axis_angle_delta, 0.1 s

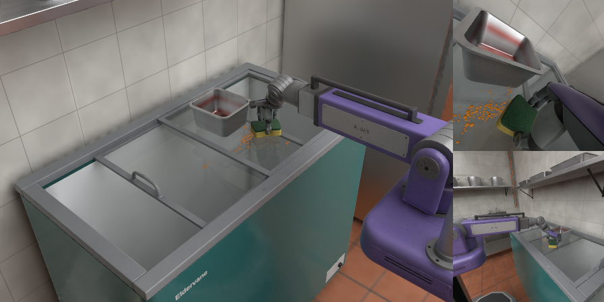R 671 -119 896, 0 0 -100, 83 -56 0, 47, tips 16 14 122, 21 76 123, 4 76 123, -13 71 120, -28 71 108. Camera -172 978 1779, 56 -59 -58, -74 -67 -3

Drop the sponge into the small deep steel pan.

position: 0.1 4.1 -0.1; rotation: 0.03 -0.08 -1.00 5.0; gripper: 3.3; thumb: -0.1 0.4 0.0; index: 0.0 -0.3 0.0; middle: 0.0 -0.1 0.0; ring: 0.0 -0.3 0.0; little: 0.0 0.0 0.0
